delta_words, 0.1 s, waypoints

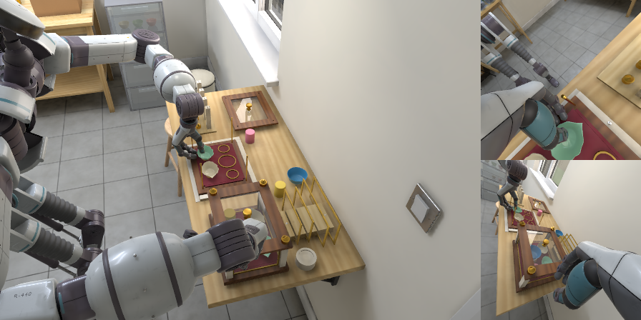R 25 829 499, 0 100 -1, 50 1 86, 17, tips 21 39 153, 34 77 154, 9 77 154. L -167 1013 1094, 48 88 5, 88 -48 1, 17, tips 21 -39 154, 34 -76 154, 9 -76 155. Base. Camera 1067, 1 70 72, 100 -1 0

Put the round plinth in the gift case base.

R right 31 up 5 away 20 cw 10 open 15t500491500i500510500m500510500 L left 14 up 30 close 1t500500500i500501500m500500500 B500500500
